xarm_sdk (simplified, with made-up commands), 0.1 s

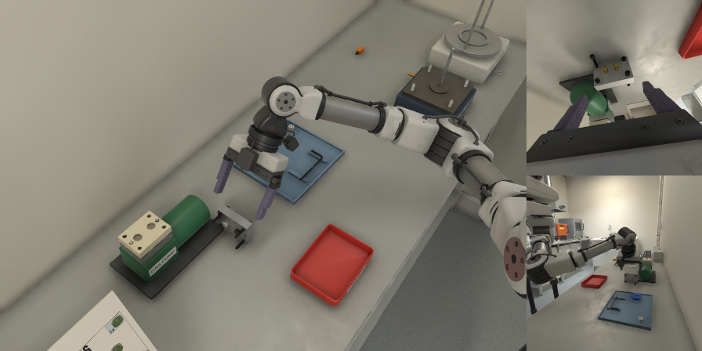R 749 43 92, 3 56 -83, -100 7 1, 97. Base. Camera 379 533 866, 36 -55 -75, -82 -57 3
arm.set_servo_cartesian([749.0, 43.2, 92.3, 179.0, 34.3, -94.4])
arm.set_gripper_position(748)
base.move(0.0, 0.0, 0.0)

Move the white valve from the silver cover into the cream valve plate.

arm.set_servo_cartesian([751.7, 52.2, 98.4, 179.0, 22.8, -94.4])
arm.set_gripper_position(439)
base.move(0.1, 0.0, 0.0)
